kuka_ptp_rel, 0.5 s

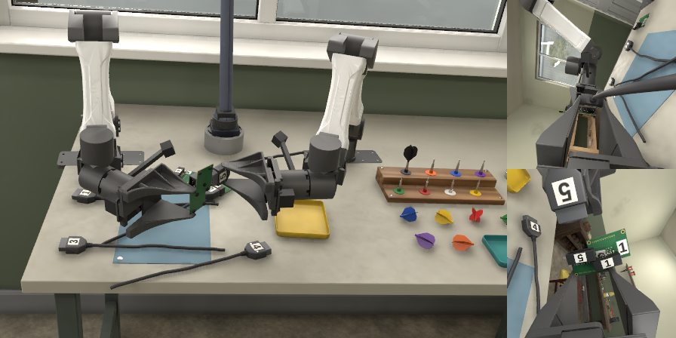R joints 3 21 140 -65 43 93, 462 -124 930, 64 76 -6, 13 -3 99, 54. L joints 26 32 118 -55 24 92, 378 -46 939, -3 -100 -4, -11 4 -99, 36. Camera 1352 -203 1500, -86 18 -49, 16 98 8

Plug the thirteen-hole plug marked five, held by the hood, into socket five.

R: PTP_REL {A1 0.00, A2 0.03, A3 -0.03, A4 0.03, A5 -0.09, A6 -0.01}
R: GRIP(43.8)
L: PTP_REL {A1 0.61, A2 0.75, A3 -1.40, A4 0.51, A5 0.18, A6 0.10}
L: GRIP(25.9)
